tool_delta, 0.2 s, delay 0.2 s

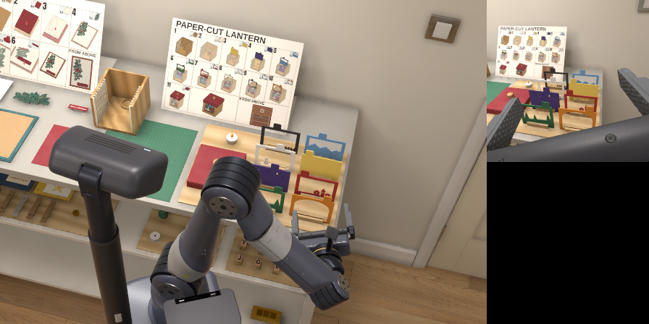R 251 1267 953, 1 12 99, 97 -26 2, 110. Base. Camera 1583, 4 75 66, 100 -5 0

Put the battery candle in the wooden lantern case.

R500499501500500500500 B591551465
